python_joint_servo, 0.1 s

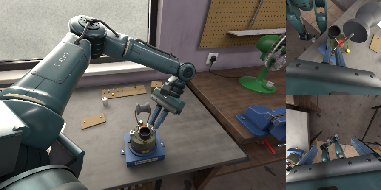R joints 109 65 -84 122 -71 105 -98, 351 -261 284, 1 0 -100, -37 -93 0, 110. L joints 109 29 -123 91 129 -96 36, 379 180 158, -57 15 -81, 26 97 0, 14. Torso joints 433. Base. Camera 101 48 524, 66 44 -61, 55 -83 0
right.servo_j([1.894, 1.136, -1.460, 2.134, -1.236, 1.830, -1.709])
right.gripper.move(0.110)
left.servo_j([1.898, 0.502, -2.145, 1.592, 2.254, -1.671, 0.625])
left.gripper.move(0.014)
torso.move(0.433)
base.move(0.000, 0.000, 0.000)

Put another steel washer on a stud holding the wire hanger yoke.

left.servo_j([1.887, 0.508, -2.150, 1.600, 2.243, -1.659, 0.626])
left.gripper.move(0.011)
